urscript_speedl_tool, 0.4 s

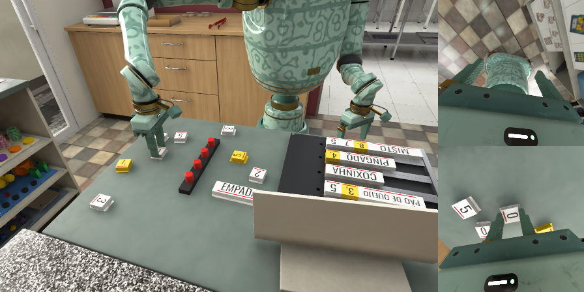R -195 429 596, 0 100 0, -26 0 -97, 33. L 454 579 802, 0 100 0, -91 0 -42, 110. Base. Camera 1312, -3 58 81, 100 6 0

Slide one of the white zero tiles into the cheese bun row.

speedl(in_tool([0.028, 0.005, -0.085, 0.00, 0.00, 0.00]), a=5) # right
rq_move(255) # right
speedl(in_tool([0.000, 0.000, 0.000, 0.00, 0.00, 0.00]), a=5) # left
rq_move(0) # left
set_base([0.000, 0.000, 0.000])
